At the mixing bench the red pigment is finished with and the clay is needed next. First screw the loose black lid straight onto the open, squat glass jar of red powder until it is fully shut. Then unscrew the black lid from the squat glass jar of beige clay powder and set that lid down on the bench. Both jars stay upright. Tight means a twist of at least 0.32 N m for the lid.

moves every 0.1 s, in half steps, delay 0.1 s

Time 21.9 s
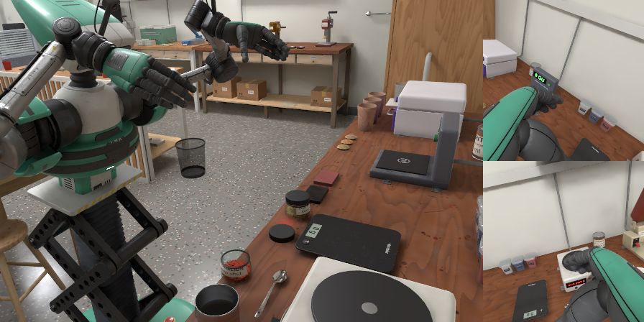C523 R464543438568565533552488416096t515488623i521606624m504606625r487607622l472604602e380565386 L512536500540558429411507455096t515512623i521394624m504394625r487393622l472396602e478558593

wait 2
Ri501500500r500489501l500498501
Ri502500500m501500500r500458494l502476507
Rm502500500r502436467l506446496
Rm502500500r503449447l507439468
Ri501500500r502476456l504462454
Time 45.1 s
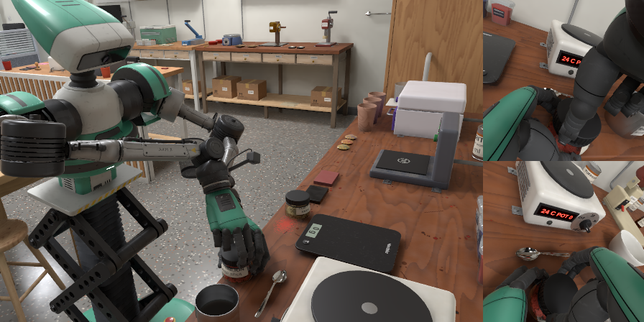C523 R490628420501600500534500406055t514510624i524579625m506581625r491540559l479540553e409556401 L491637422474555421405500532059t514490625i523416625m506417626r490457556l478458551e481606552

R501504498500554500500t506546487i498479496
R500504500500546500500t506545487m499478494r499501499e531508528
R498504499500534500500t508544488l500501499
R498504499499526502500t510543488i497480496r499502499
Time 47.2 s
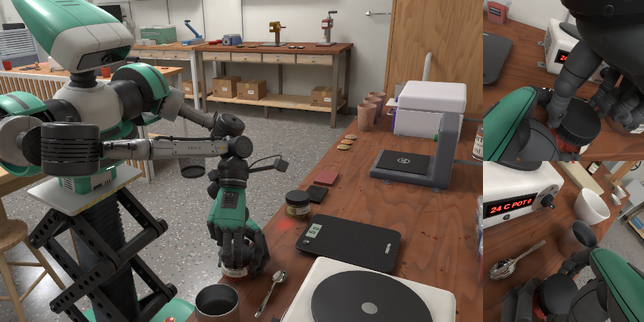C523 R490628420500600500478500402055t513510624i524579625m507582625r490543556l478542551e420561410 L491637422471555421406500534058t514490624i523416626m505417626r490457556l478458551e482605553

hold
hold
R500500500501500498500t510530495i498486498m499485497 Lt506463492i499520497m500521495
R500500500501496498500t502507500i499497500m500496500 Lt501491500i500505500m500505500
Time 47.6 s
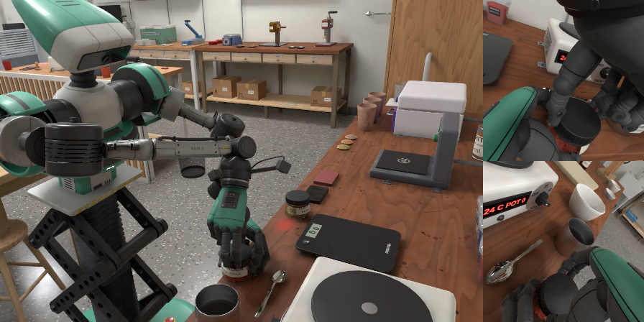C523 R490628420500600500474500404055t513510624i524579625m507582625r490543556l478542551e421561411 L491637422471555421406500534059t514490624i523416626m505417626r490457556l478458551e482605553

R500500500500496500500t500499500i500501500m500501500 Lt500501500i500499500m500499500
Rt500499500i500502500m500501500 Lt500501500i500498500m500499500
Rt501499500i500502500m500502500 Lt501501500i500498500m500498500
Rt501499500i500502500m500502500 L500498503t501501500i500498500m500498500
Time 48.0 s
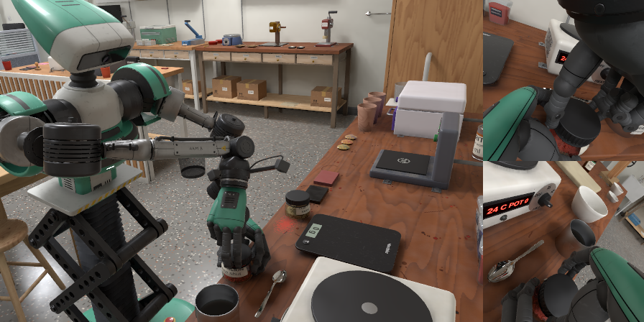C523 R490628420500600500477500403060t512507624i524582625m507583625r490543556l478542551e420561410 L491637422472555421406500533064t513493624i523414626m505415626r490457556l478458551e481605553

R499500502500506500500t502494499i500506500m500507500r500499502l500499501 L504486514t501506499i500494500m500494499r500501502l500501501
R499500502500510500500t502491500i500511500m500511500r501497503l501497503 L511470530t501507499i500492500m500492499r500500504l501503503
Rt502490500i499513500m500513500r500498506l501498505 L520450548t501509500i500487500m501488499r500501503l500501504
R500498500500504500500t501494500i499508500m500508500r500499504l500499503 L526438560501502498500t501503501i500493500m501494500r500502506l501501503
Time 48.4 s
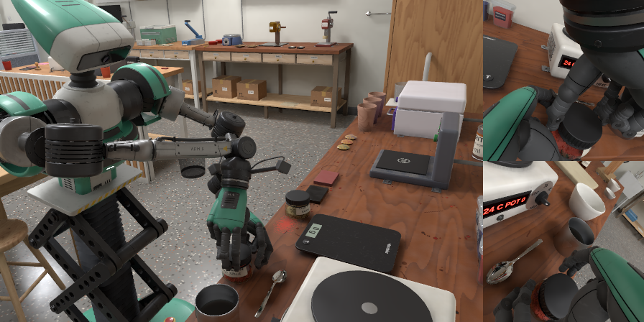C523 R490628420500600500472500404076t514500624i524590626m507592625r490540558l479540553e421562411 L492633426473555421405500533077t514499624i523407626m505408625r490458559l478460553e482604555

R500498500t501499500m500502500r500500503l500500502 L532430562508514491500t501504501i500494500m501494500l500499504e524420562
R500496500r500500502l500500502 L537432559515528479500i500499500m500499500r500500503l501501504e528392554
R500480500r500500502 L545438558521538471500t500501500i500501500m500501500r500500502l501501504
R500462503500500497500t500499500i500502500m499501500r500500502 L550450559524540468500i500504500r500500502
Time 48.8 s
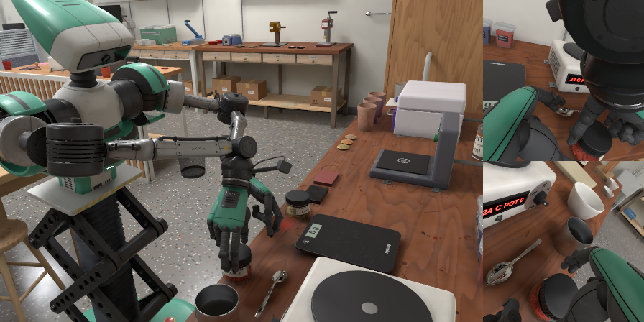C523 R490628420500600500471500404084t515497624i524596626m507597625r490540563l478539556e421562411 L498620438469562428410506544089t515504625i524400626m506401625r490459564l478461558e486590567

R505452522500498490500r500500502l500500502e494470501 L554462560523540469500i500500499
R510454542498494483500t500500501i500501500m499500500r500500502 L554474560521538471500i501498498
R517466568497490472500t500499500i500501500m500501500r500500502 L556482564523538469500r500500501
R525482593496488461500l501500501 L555486569524540468500
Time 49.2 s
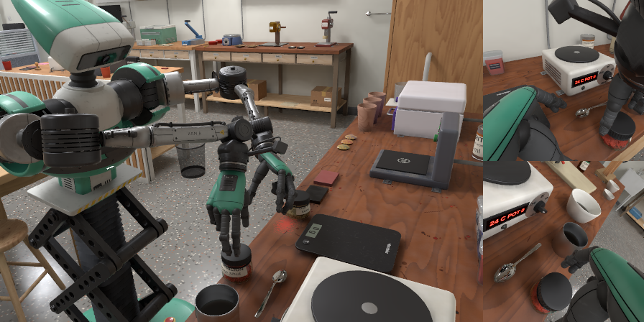C523 R491619425508600499474501403086t515496625i524597626m506597625r490540565l478539558e420557411 L509614450468579448427515567085t515503625i524404627m506403625r490460565l479461559e488569573

R528494611496488455500t500498500i500502500m500502500 L557486570522544467500i500499499
R531498616495486452500t500499500i500501500m500501500e523498532 L555484571522546467500
R531500616497486451500t500498500i500502500m500502500e527496540 L554486570525546466500
R530500615497486451500t500499500i500501500e530500548 L554486570525544466500
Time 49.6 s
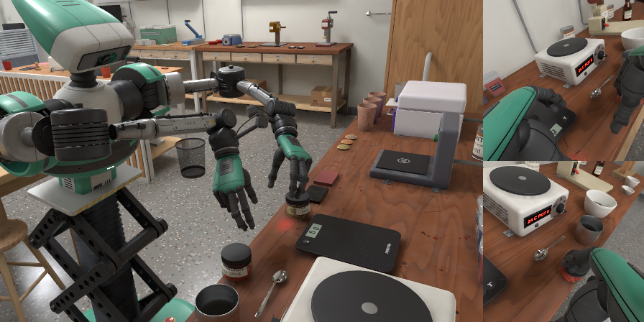C523 R499617446539592498484505401089t515495624i524599626m506599625r490540566l479539559e423556415 L520612465475592470454516587085t515503625i524403625m506403625r490460566l479461560e486569577

R530500615495484452500t500498500i500502500m500502500e533528548 L550494565525544466500
R533502615495484452500i500501500e536588545 L545506558524544465500
R534516603497486451500t500498500i500501500m500502500e526634537 L529524540523540469500
R534534582497486451500e512650536 L514536517518532476500
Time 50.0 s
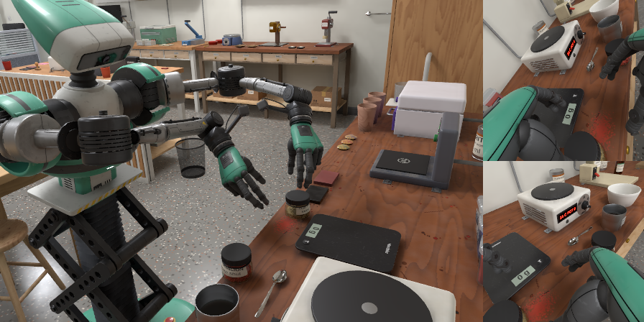C523 R506617470566575501496505400094t515492624i524602625m506601626r490540566l479539559e430563425 L530612479492599491485508599085t515503625i524403625m506403625r490460566l479461560e487568577

R526544553497488456500e497628526 L502534501513520485500
R518546522498492467500e486600514 L498518499
R510536503498496480500e485562503
Re490530500
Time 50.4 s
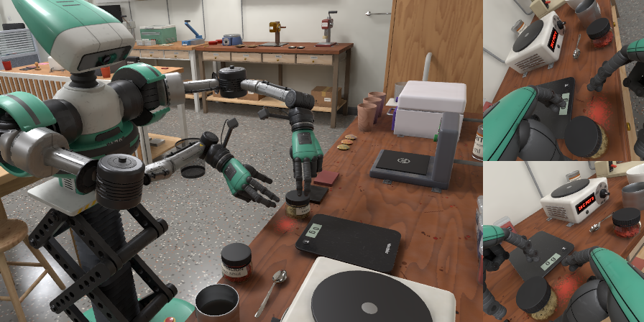C523 R512625479583555505504503400095t515491624i524602625m506602626r490540566l479539559e430588431 L532617480500600499497501600085t515503625i524403625m506403625r490460566l479461560e488569574

hold
hold
R503502497t500501500 L500502500i500501500
R514508499m500499500e498512506 L500506497
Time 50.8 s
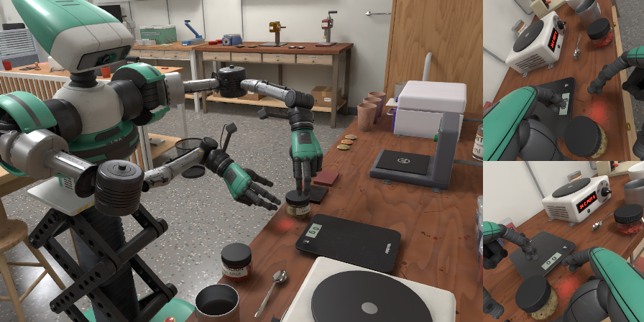C523 R512626479584553505505502400096t515491624i524602625m506602626r490540566l479539559e429592431 L532617480500600499497501600085t515503625i524403625m506403625r490460566l479461560e487569574

R528518497497498500500t500502500i500498500m500498500e496528515 L502514494t500498500i500502500m500502500
R547528497t500505501e494540526 L502520491t500494501i500503501m500503500r500500499
R559536494497498500500t500501500e495544535 L502526491503502500500t500499500i500502500m500502500r500501500
R557534497e495540540 L501524496t500496500i500503500m500502500r500500499
